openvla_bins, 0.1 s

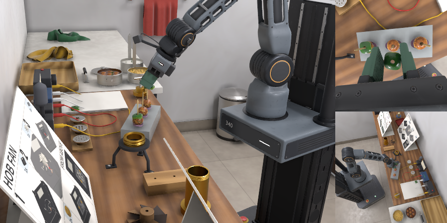R -66 -95 1293, -56 75 34, 7 -37 93, 30. Base. Camera 576, 3 -92 -38

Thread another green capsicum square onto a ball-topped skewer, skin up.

126 129 128 128 128 128 76 128 128 128
